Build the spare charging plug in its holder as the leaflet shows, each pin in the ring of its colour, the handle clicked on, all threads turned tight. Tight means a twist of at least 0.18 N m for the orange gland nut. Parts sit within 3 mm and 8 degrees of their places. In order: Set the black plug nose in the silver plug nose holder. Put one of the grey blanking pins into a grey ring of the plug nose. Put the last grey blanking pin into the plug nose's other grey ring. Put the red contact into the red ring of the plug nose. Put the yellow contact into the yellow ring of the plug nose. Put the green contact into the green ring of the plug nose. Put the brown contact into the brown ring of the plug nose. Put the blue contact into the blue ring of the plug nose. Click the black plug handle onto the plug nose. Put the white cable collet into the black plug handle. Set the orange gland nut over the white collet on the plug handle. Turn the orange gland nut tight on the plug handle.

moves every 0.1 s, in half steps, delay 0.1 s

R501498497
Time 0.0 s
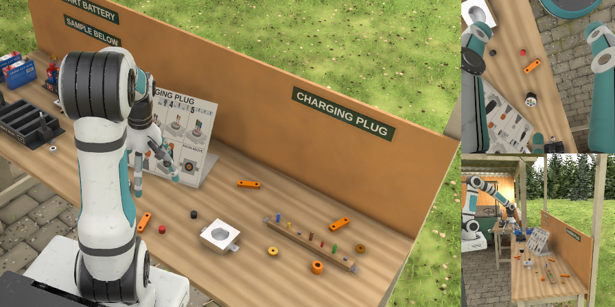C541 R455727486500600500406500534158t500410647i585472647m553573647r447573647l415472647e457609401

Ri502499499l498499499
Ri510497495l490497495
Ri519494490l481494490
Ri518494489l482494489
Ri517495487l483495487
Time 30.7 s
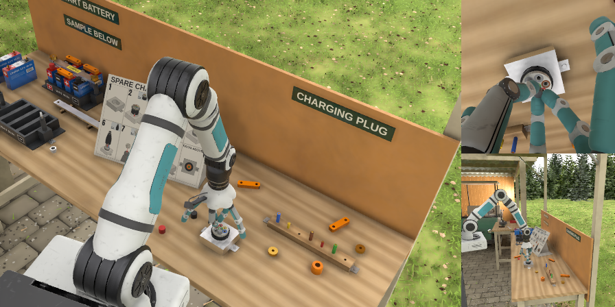C541 R504784494500600500530500595007t500489647i590471645m507509647r493509647l409470644e483636444

Rm496493496r503495497
hold
hold
R502502499
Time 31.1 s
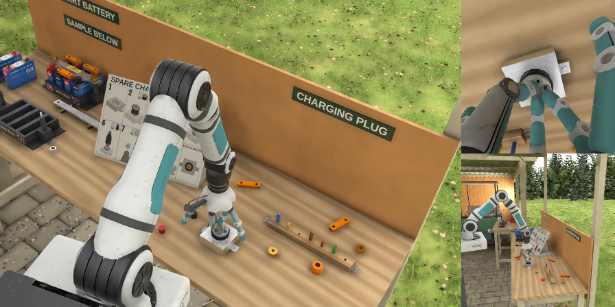C541 R505786494500600500530500595007t500489647i590471645m507509647r492509647l409470644e483637444

R500506500
R500508500
R501510497
R501514497
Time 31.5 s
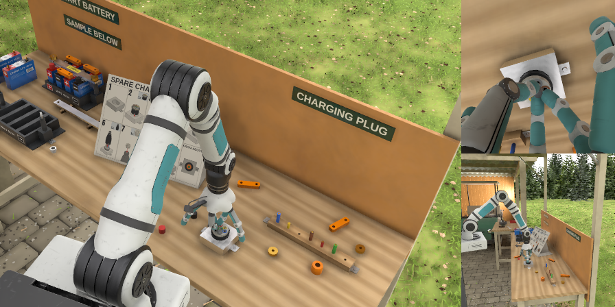C541 R505788494499600500530500595007t500489647i590471645m507509647r492509647l409470644e484638445

R501518497
R501514497
R503508497
R501502497
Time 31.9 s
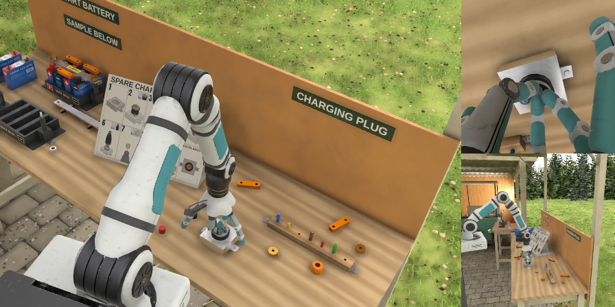C541 R505791494499600500530500595007t500489647i590471645m507509647r492509647l409470644e484640447

hold
Rt501509495
R501500497t501510494m495492495r504494496l501501501
Rt501511494i499500500r505493496
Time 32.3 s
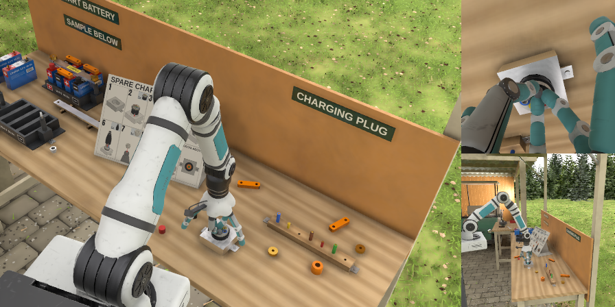C541 R505791494499600500530500595007t500489647i590471645m507509647r492509647l409470644e485640447

Rt501510494
Rt501510494
Rt501510494m494492495r504493496l501500500
hold
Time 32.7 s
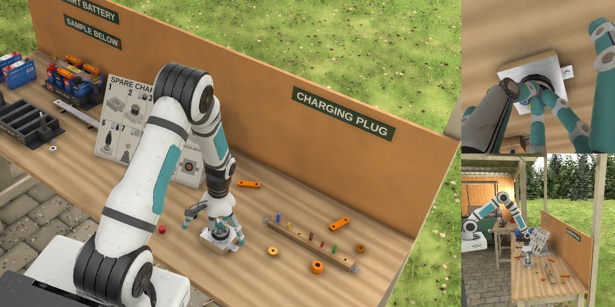C541 R505791494500600500530500595006t500489647i589471645m507509647r493509647l410471645e485640447

hold
hold
Rt501506497m497495497r503496498
Rt500501500m499499500r500499500
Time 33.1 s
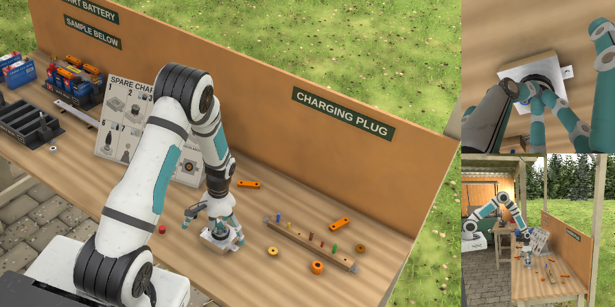C541 R505791494500600500530500595006t500489647i589471645m507509647r493509647l411471645e485640447

Rt500499500m500501500r500501500
Rm500501500r499501500
Rt500500499m501501500r499501500
Rt500499499m501501500r499502500
